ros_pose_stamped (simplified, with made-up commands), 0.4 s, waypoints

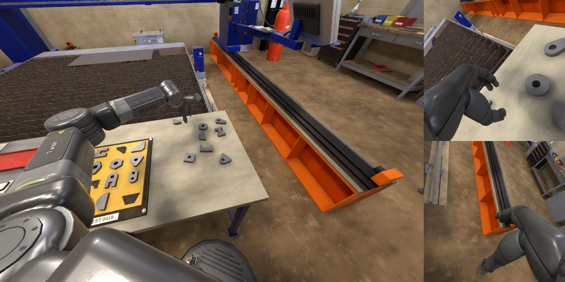R 333 -400 1062, 0 0 -100, 100 0 0, 96, tips 15 -12 123, 21 106 124, 4 106 125, -13 107 122, -28 104 102. L 612 367 927, 0 0 -100, -97 -23 0, 46, tips 15 -16 124, 24 -77 126, 6 -78 125, -10 -41 66, -21 -39 60. Base. Head 20 45. Camera 84 28 1392, 64 24 -73, 34 -94 -1
right_pose: {position: {x: 0.3328, y: -0.3997, z: 1.0621}, orientation: {x: -0.707, y: -0.707, z: 0.000, w: 0.002}}
right_gripper: {position: 0.0960}
right_thumb: {thumb_x: 0.0150, thumb_y: -0.0121, thumb_z: 0.1231}
right_index: {index_x: 0.0211, index_y: 0.1057, index_z: 0.1242}
right_middle: {middle_x: 0.0040, middle_y: 0.1063, middle_z: 0.1253}
right_ring: {ring_x: -0.0125, ring_y: 0.1067, ring_z: 0.1216}
right_little: {little_x: -0.0281, little_y: 0.1044, little_z: 0.1022}
left_pose: {position: {x: 0.6122, y: 0.3667, z: 0.9275}, orientation: {x: 0.785, y: -0.619, z: 0.000, w: 0.002}}
left_gripper: {position: 0.0463}
left_thumb: {thumb_x: 0.0147, thumb_y: -0.0162, thumb_z: 0.1244}
left_index: {index_x: 0.0239, index_y: -0.0775, index_z: 0.1259}
left_middle: {middle_x: 0.0060, middle_y: -0.0776, middle_z: 0.1254}
left_ring: {ring_x: -0.0099, ring_y: -0.0406, ring_z: 0.0659}
left_little: {little_x: -0.0211, little_y: -0.0387, little_z: 0.0598}
base: {forward: 0.0000, left: 0.0000, turn_left: 0.000}
head: {pan: 0.350, tilt: 0.784}

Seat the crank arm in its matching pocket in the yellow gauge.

right_pose: {position: {x: 0.3339, y: -0.4003, z: 1.0615}, orientation: {x: -0.707, y: -0.707, z: 0.000, w: 0.002}}
left_pose: {position: {x: 0.6131, y: 0.3663, z: 0.9272}, orientation: {x: 0.788, y: -0.616, z: -0.002, w: 0.002}}
left_gripper: {position: 0.0464}
left_thumb: {thumb_x: 0.0148, thumb_y: -0.0162, thumb_z: 0.1244}
left_index: {index_x: 0.0239, index_y: -0.0784, index_z: 0.1258}
left_middle: {middle_x: 0.0060, middle_y: -0.0777, middle_z: 0.1254}
left_ring: {ring_x: -0.0099, ring_y: -0.0406, ring_z: 0.0658}
left_little: {little_x: -0.0209, little_y: -0.0386, little_z: 0.0598}
base: {forward: 0.0285, left: -0.0130, turn_left: -0.173}
